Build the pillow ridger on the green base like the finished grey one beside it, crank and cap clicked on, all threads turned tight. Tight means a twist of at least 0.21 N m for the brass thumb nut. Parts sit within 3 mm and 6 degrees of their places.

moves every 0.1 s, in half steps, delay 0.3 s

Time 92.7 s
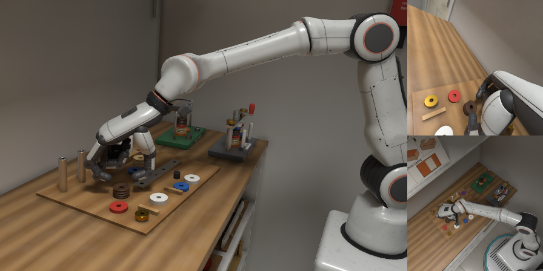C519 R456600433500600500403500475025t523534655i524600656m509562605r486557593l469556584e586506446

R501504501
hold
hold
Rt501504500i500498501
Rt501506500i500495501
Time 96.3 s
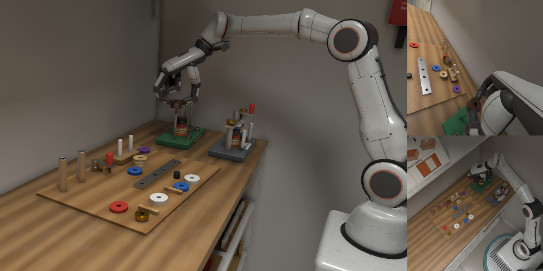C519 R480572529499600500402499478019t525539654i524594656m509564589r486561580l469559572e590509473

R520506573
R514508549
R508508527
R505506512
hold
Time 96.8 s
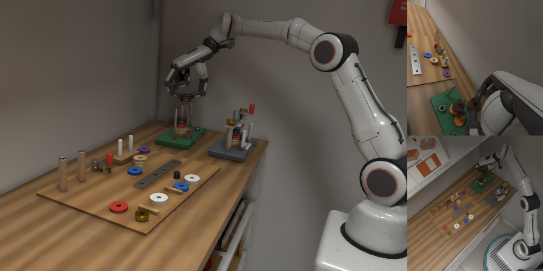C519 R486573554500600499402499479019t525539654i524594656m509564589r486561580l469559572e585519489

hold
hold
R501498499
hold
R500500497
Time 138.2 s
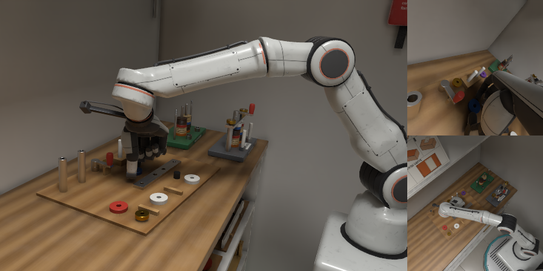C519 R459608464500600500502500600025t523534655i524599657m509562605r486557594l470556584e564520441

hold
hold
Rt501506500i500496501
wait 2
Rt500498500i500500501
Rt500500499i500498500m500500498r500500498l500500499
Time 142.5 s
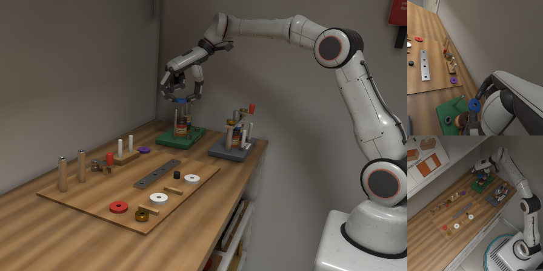C519 R482573541499600500405499468019t524539654i524594656m509564589r485561579l469560572e586514482

R503502500
hold
hold
hold
hold
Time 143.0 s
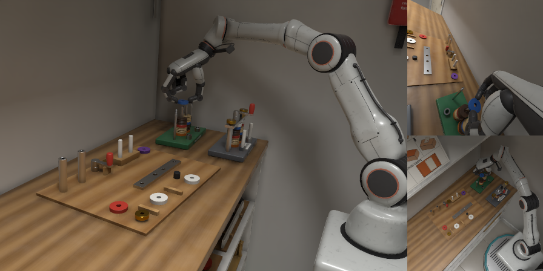C519 R483575545500600500406500466019t524539654i524594656m509564589r485561579l469560572e584518487

hold
hold
R500498497
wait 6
R503506497
R503512497
R501512499
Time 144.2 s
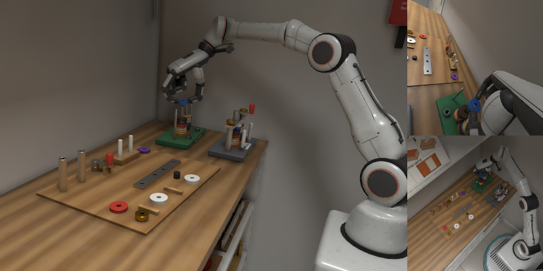C519 R483575545500600500406500466019t524539654i524594656m509564589r485561579l469560572e583518487

R501510499
R501516499
R501522499
R501532499
R501540499
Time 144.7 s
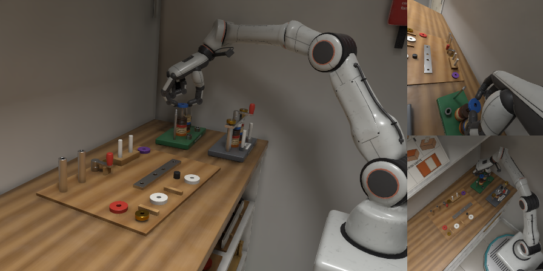C519 R483579545500600500406500466019t524538654i524594656m509564589r485561579l469560572e584518486

R501534499
R501522499
R501508499
hold
hold
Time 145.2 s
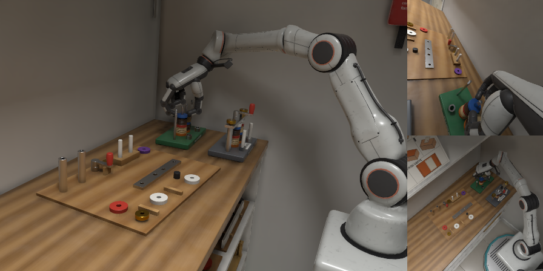C519 R483588545500600500406500466019t524538654i524594656m509564589r485561579l469560572e584518487

R501500499t500502500i500498500
R501502499t500499500i500499500
Ri500501500
R503498500t500499500i500502500
R503484500t500498500i500503500
R503464497t500497500
R499446487i500502500m500499503r500499502l500499502
R496438474t500499500m500499508
R490450447500496500500m500499508r500497508l501497507
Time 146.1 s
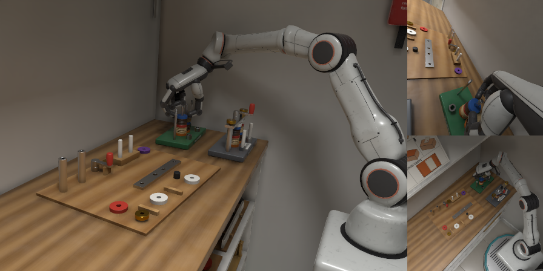C519 R483588545500600500406500466022t524536655i524596656m509564589r485561579l469560572e584518487

R484464418500492500500i500501500m500500509r500498506l502496506
R482480401500488500500m500500508r501496506l501498507
R482488396500488500500i499501500m500499507r501498505l501499506
R481498397500488500500l500501504
R481504397500486500500r500500503l501500502
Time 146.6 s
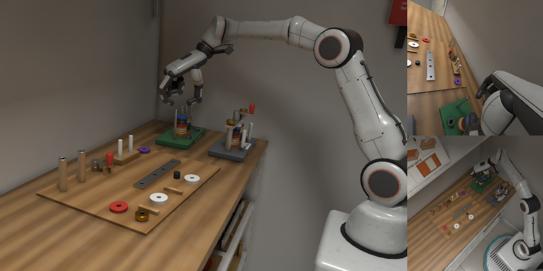C519 R481575534500600500407500463025t524534655i524598656m509563598r485558586l469556578e585513480

R481508397497484500500m500500501r499501502
R482510398497484500500l501500501
R483514400499484501500r500501502
R482516398499484501500
R482518401499484501500
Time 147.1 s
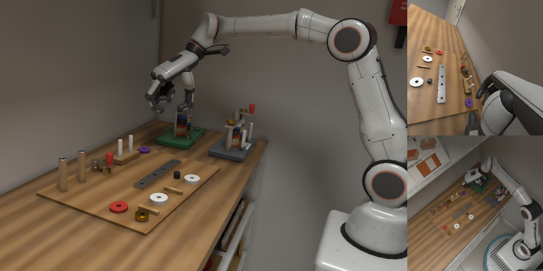C519 R475575505500600501413500451025t524534655i524599656m509562605r486556592l470556584e588508469

R482522401499484501500
R483522403499484501500
R482520401499482501500
R483524400497484500500
R482526404499486501500
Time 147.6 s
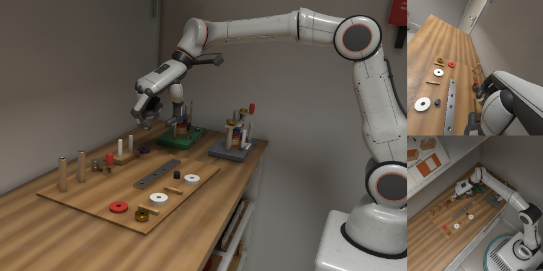C519 R470580477500600501421501438025t524534655i524599656m509562605r486557594l470556585e587506461

R482528401499484501500
R483526405499484501500
R483528405499486501500
R483530405499488501500
R483532405499490501500
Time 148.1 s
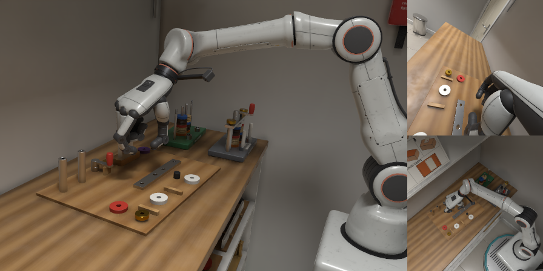C519 R464589447501600501433501426025t524534655i524599656m509562605r486557594l470556585e581508454

R485532417497492503500
R490526434497494503500
R493520456
R496514474
R499510487
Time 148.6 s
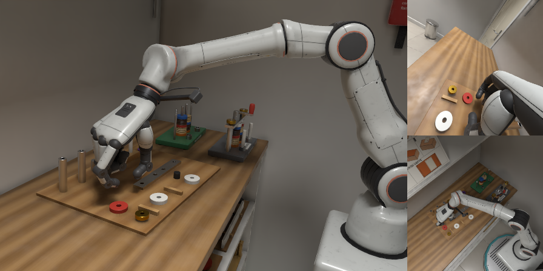C519 R459597424501600501441501420025t524534655i524599656m509562605r486557594l470556585e576511449

R500504497
hold
hold
hold
hold
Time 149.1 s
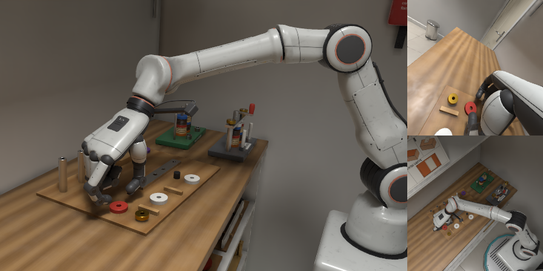C519 R458601416500600500441500419025t524534655i524599656m509562605r486557594l470556585e574512447

hold
R503498503
hold
R504496502
hold
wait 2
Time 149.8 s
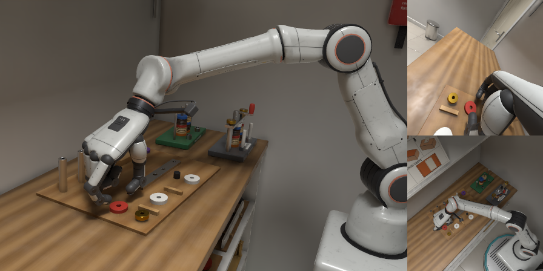C519 R458601417500600500441500419025t524534655i524599656m509562605r486557594l470556585e574512447

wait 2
R501508501
R503520503
R504528502
R503526500
R503520500
R503512500
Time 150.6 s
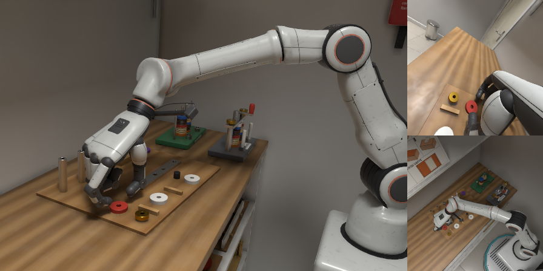C519 R458604417500600500441500419025t524534655i524599656m509562605r486557594l470556585e573513447

R501504501i500500501
hold
hold
Rt500506500i500496501
R504504502
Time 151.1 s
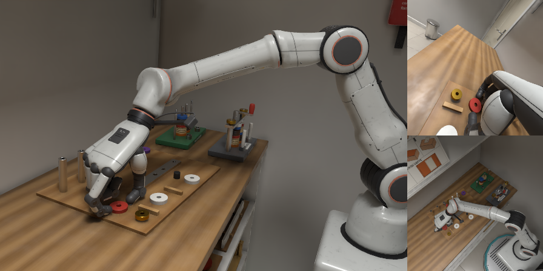C519 R458608417500600499441499419024t524534654i524598655m509562605r486557594l470556585e572513447

hold
Rt500498500i500501501
Rt500500499i500498500m500500498r500500498l500500498
Rt500502499i500497500m500499495r500500496l500500496
R504496504r500500496l501500496
R505482509t500504500i500496500m500500495r500500496l501501496
R507464526t500504499m500500495r500500496l501501496
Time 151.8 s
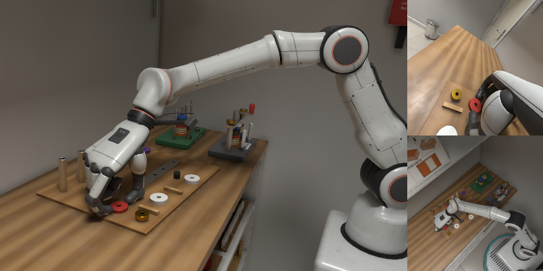C519 R458608417500600499441499419020t524537654i524596655m509562605r486557594l470556585e572513447

R513452550501504501500i500496499r500500496
R518450572500508500500i501496499m500500496r500501496l500501497
R520452586500512500500m500500496r499501496l500501497
R521456596501514499500i501495498m500500496r499501496l500501497
R524458599500516497500t500504499m500501496r499501497l500501497
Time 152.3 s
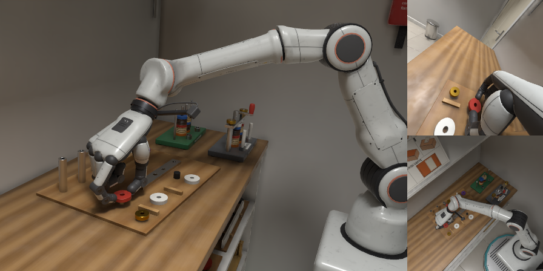C519 R459602423499600500440500420017t524539654i524595656m509561597r487557587l470557578e575511449

R521462599500518497500
R522466601501520499500m500502498r500502498l500501498
R525468601501520499500
R525468601501520499500
R522470603501520499500t501504499m500501499r499502499
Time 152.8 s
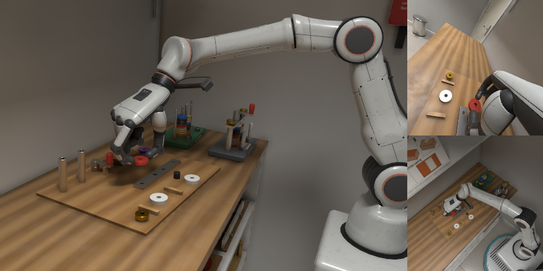C519 R464590448500600499430499429018t524539654i524594656m509562591r486558581l469559574e584507455

R524472602501522499500
R525476604501522499500
R522476601501522499500
R521478602501522499500
R522478603503522500500
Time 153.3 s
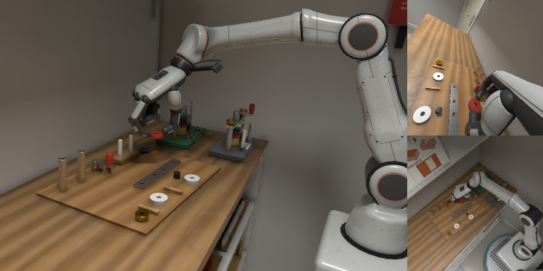C519 R471582479500600499416499446019t524539654i524594656m509564589r485561580l469559572e590505461

R524480602503520500500
R525482601501520499500
R523486605500520500500
R522486603501520501500
R523488605503518500500
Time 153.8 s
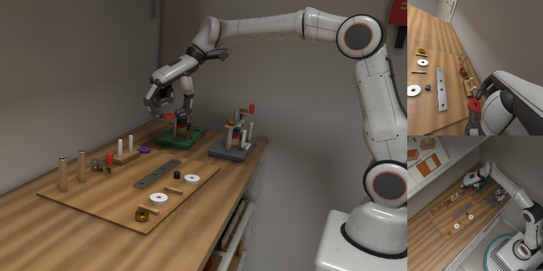C519 R476576508500600500407500464019t524539654i524594656m509564589r485561580l469559572e591506468

R524490602503516500500
R524494602501516499500
R521498596501514499500
R519502585503510500500
R516506563
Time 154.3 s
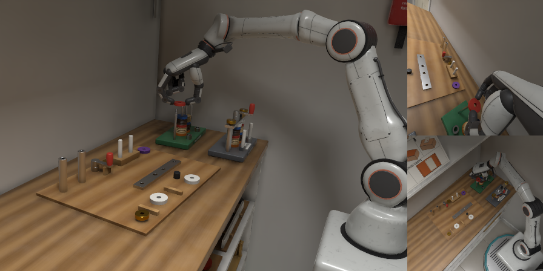C519 R482573534500600500402499480019t524539654i524594656m509564589r485561580l469559572e590510476

R509508540501502501500
R506508522
R504504507
hold
R501498499501500499500
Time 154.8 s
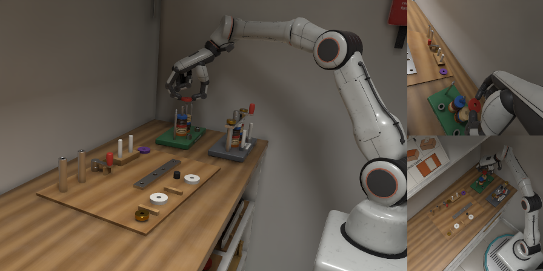C519 R486575555499600499401499488019t524539654i524594656m509564589r485561580l469559572e587516487

hold
hold
hold
hold
hold
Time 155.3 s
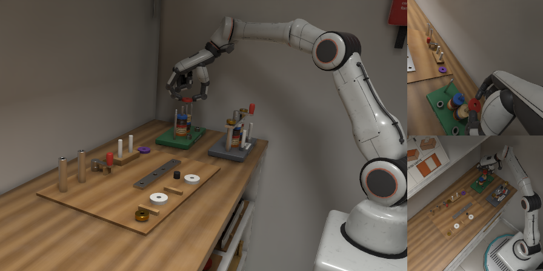C519 R486575556500600500401500488019t524539654i524594656m509564589r485561580l469559572e586517487

hold
R500498497
R499500496
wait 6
R503504497
R503510497
R501510499
R501510499
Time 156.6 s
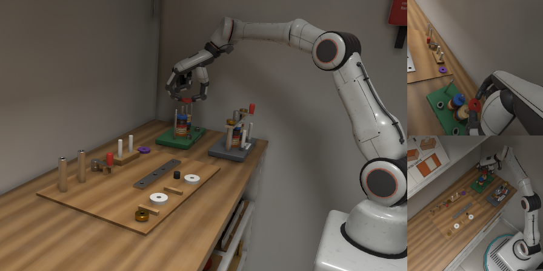C519 R486576556500600500401500488019t524539654i524594656m509564589r485561580l469559572e586517487

R501516499
R501522499
R501532499
R501538499
R501534499
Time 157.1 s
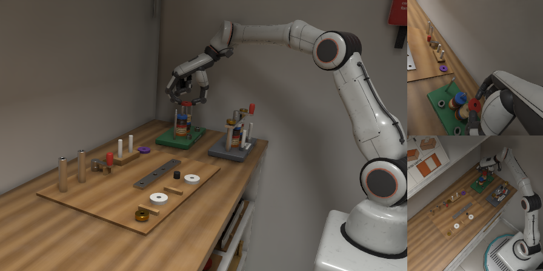C519 R486580555500600500401500488019t524539654i524594656m509564589r485561580l469559572e587516487

R501522499
R501508499
hold
hold
R501500499t500503499i500497499
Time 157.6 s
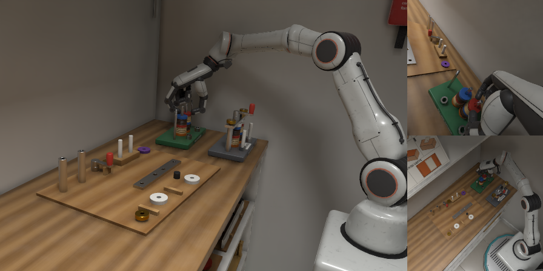C519 R486588555500600500401500488019t524539654i524594656m509564589r485561580l469559572e586517487

Rt500501500i500499500
Rt500499500i500501500
R501498499t500499500i500501500
R501482499t500498500i500502500
R503462497t500501500i500499500
R504442489t500497500i500503500
R503434473500498500500t499496500i499504500m500498507r500500504l501498505
R506446441500492500500m500497510r500498506l500498504
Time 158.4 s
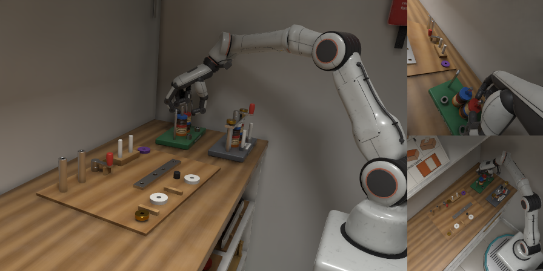C519 R486588555500600500401500488022t524537655i524595656m509564589r485561580l469559572e586516487

R511466413500486500500m500498512r500497510l501497508
R512484399500484500500i500501500m500500509l500499505
R512498393500480500500r500501505l500500504
R512510393499478499500m500500503r500500503l501500502
R513516395499478499500r500500503l501500502
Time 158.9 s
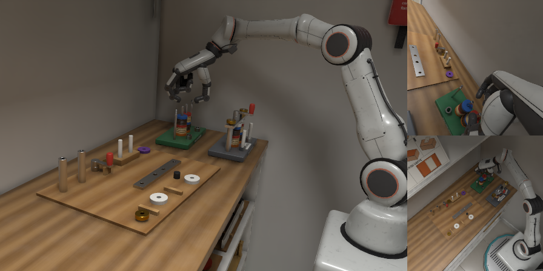C519 R487574544500600500402500482026t523533655i523599656m509561599r486558586l469557578e591511479

R512520396497476500500l501500502
R513524397497476500500r500499502l501500502
R512528399499476499500
R512532399499476499500l501499501
R512534399496476498500
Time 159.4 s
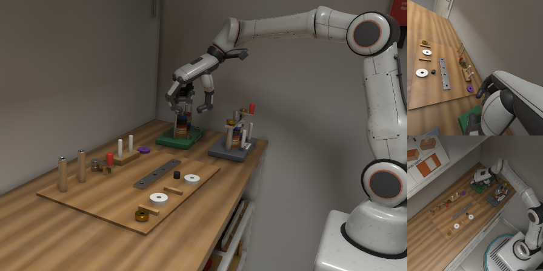C519 R491577512499600501408500461027t523533655i524600656m509561605r486558593l469556583e600503463

R512536402497478500500
R513540400497478500500
R512540402497480500500
R511542407497482500500
R511540413497484500500
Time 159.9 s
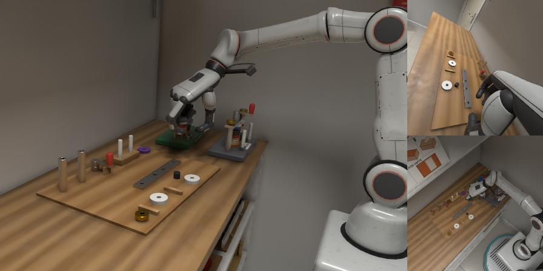C519 R493586487500600501418500443027t523533655i524600656m509561605r486557594l470555585e604501457

R510536433500490500500
R506528452499494501500
R504520475
R503514489
hold
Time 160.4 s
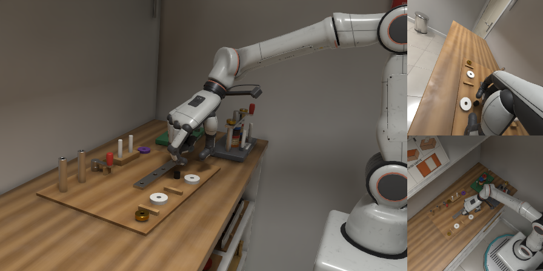C519 R496598462500600501428501431027t523533655i524600656m509561605r486557594l470555585e608500452

hold
hold
hold
hold
R501498501
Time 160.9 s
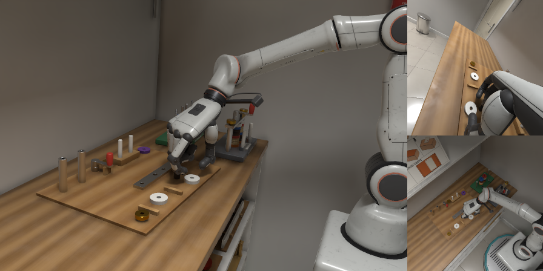C519 R497600459500600500428500430027t523533655i524600656m509561605r486557594l470555585e607500452

hold
hold
R501500501
hold
R501498501
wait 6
R501510501
R503522503
R503530503
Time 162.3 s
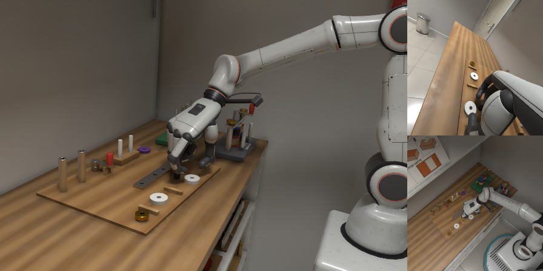C519 R496600459500600500428500430027t523533655i524600656m509561605r486557594l470555585e607500452

R503530500
R503524500
R503514500
R503506500
Ri500500501
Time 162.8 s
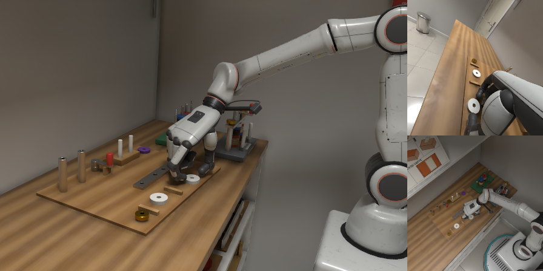C519 R497607460500600500428500430027t523533655i524600656m509561605r486557594l470555585e604500453

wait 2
Rt501507500i500496501
hold
R503506500501500499500
Rt500499500i500500501
Rt499500499i500498500m500500499r500500498l500500498
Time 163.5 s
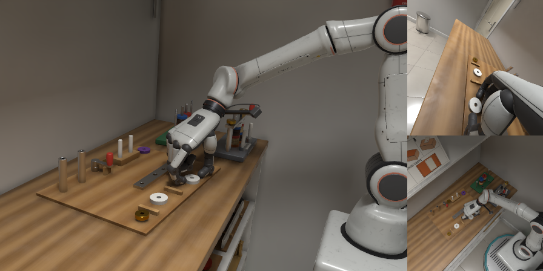C519 R496608460499600500428499430025t523534654i524599655m509561605r486557594l470555585e604500453

Rt500502499i501497500m500500495r500500496l501500496
R503496503i500497500r500500496
R502480506t500504499i500496500m500500495r500500496l501501496
R500458518500502500500m500500496r500500496l501501496
R496436541500506500500t500504499m500500496r500500496
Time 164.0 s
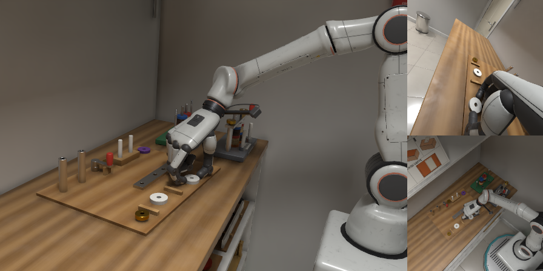C519 R496608459499600500428499431021t524537654i524597655m509561602r486557591l470555582e604500453

R492432560500510500500i501496499m500500496r500501496l500501497
R490434576500512500500m500500496r500501496l500501497
R489442584500514497500m500500496r500501496l500501497
R488448589500516497500m500501496r500501496l500501497
R487454591500518500500
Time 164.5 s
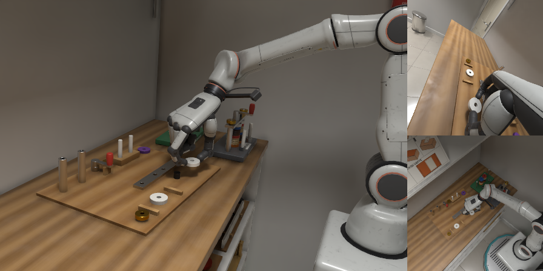C519 R495596468499600500425499434020t524538654i524596656m509562596r486557586l470557577e607500453

R487458594500520500500m500502498r499502498l500501498
R487462594501520499500
R486466595503518500500
R487470597503518500500t501504499m500500499r500502499
R487474597503518500500
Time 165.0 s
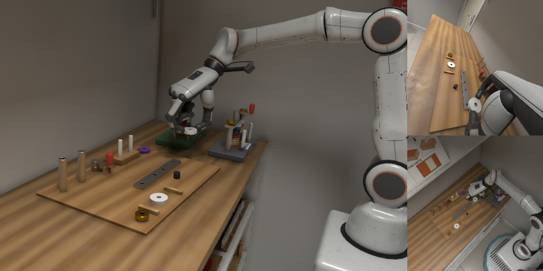C519 R491581495500600499415499448021t524538654i524596656m509563590r486559581l469559572e601502461

R486478598501518501500
R487482600501518501500
R487488594501516501500
R486494593503512500500
R488502580503508500500
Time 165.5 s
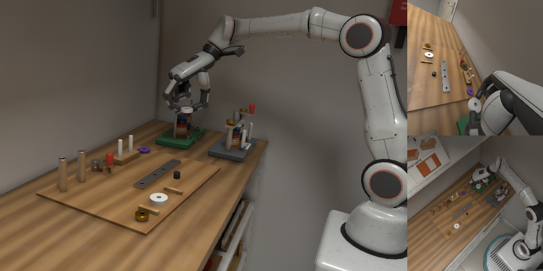C519 R487574520500600499407500462021t524538654i524596656m509564589r486561580l469559572e594506470

R493506562503506500500
R498508537
R497508518
R500506506501500501500
R500502500
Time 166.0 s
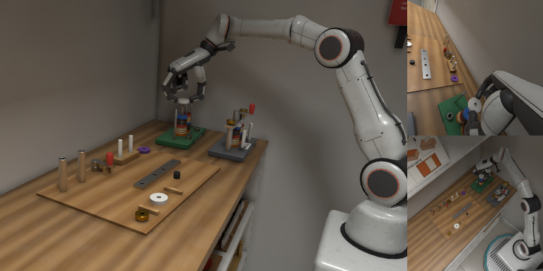C519 R484574543501600499404501472021t524538654i524596656m509564589r486561580l469559572e586515483

hold
hold
hold
hold
hold
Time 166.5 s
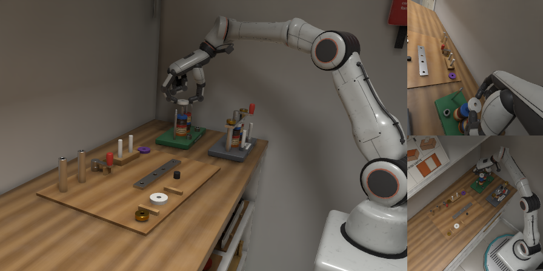C519 R483576546500600500404500472021t524538654i524596656m509564589r486561580l469559572e585516485

R502496496
hold
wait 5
R503506500
R504514499
R504516499t500504500i500495498
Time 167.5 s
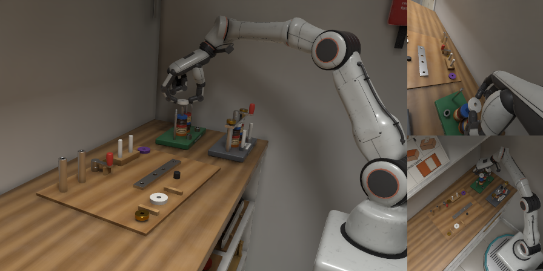C519 R483575545500600500404500472021t524538654i524596656m509564589r486561580l469559572e585516485

R501514499
R501524499
R501534499
R501534499
R501524499
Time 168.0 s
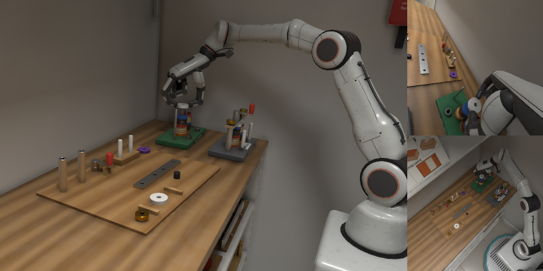C519 R483580545500600500404500472021t524538655i524596656m509564589r486561580l469559572e585516485

R501512499
hold
hold
R501500499t500502499i500498499
R501502499t501500500i500499500
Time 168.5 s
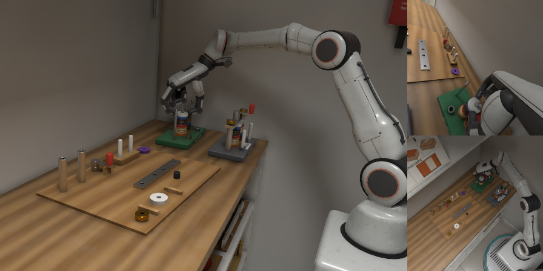C519 R483586545500600500404500472021t524538655i524596656m509564589r486561580l469559572e585516485

Rt500499500i500501500
R501498499t500498500i500502500
R501482499t500498500i500503500
R503462495t500498500
R503446476500502500500t499498500m500499504r500499502l500499502
R499444453500504500500m500498509r500496505l501497507
R496456423500506500500m500497511r500497509l500498505
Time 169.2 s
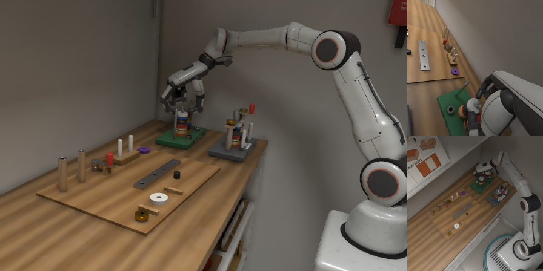C519 R483584545500600500404500472025t524535655i524599656m509564589r486561580l469559572e585516485

R496474402500508500500m500499510r500499506l501497505
R497490391500510500500m499501507r500500504l501499506
R498500392500512500500r500500503
R496508394500512500500m500501502r500500503l500501504
R497510391500512500500m500500501r500500503
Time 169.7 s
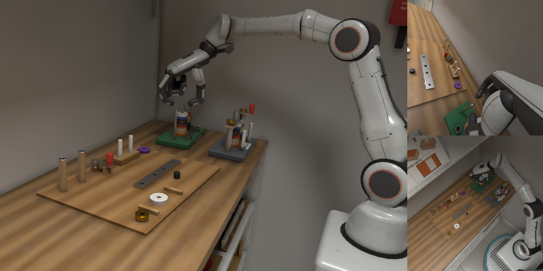C519 R482574526500600500402500478025t523533655i524599656m509561602r486557588l469555579e591508473

R496516394500514500500m500500501r500500503
R499518397500514500500l501500501
R498522395499514501500
R496522394500516503500
R496526394500516500500
